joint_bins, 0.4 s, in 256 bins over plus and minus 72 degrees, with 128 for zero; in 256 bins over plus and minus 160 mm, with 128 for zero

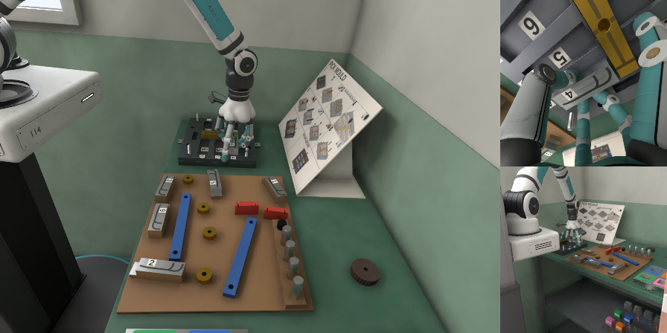R joints -31 41 101 2 38 23, 517 282 42, -2 1 -100, 99 12 -2, 25, tips 0 -22 146, 89 -29 145, 12 16 145, -12 16 146, -89 -29 145. Torso joints 707. Base. Camera 601 -517 502, -3 83 -56, 99 9 8

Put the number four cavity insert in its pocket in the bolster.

128 128 128 128 128 128 41 128 107 141 128 128 128 130 143 135 125 143 136 128 128 128 128 128 128 128
